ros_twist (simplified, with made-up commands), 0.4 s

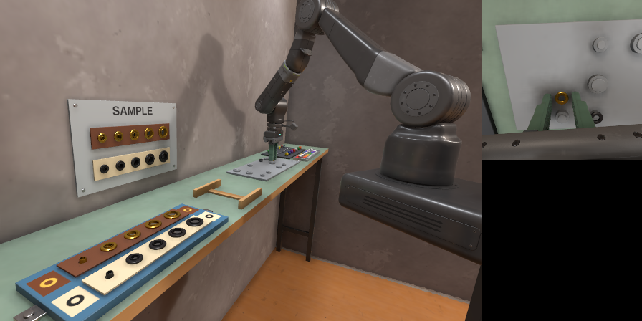R 641 -34 23, 0 0 -100, -53 85 0, 28. Base. Camera -217 654 244, 83 -51 -22, -51 -86 5

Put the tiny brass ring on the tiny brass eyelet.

twist: {linear: {x: 0.002, y: 0.000, z: -0.004}, angular: {x: 0.00, y: 0.00, z: 0.00}}
gripper: {position: 0.000}
cmd_vel: {linear: {x: 0.000, y: 0.000}, angular: {z: 0.000}}
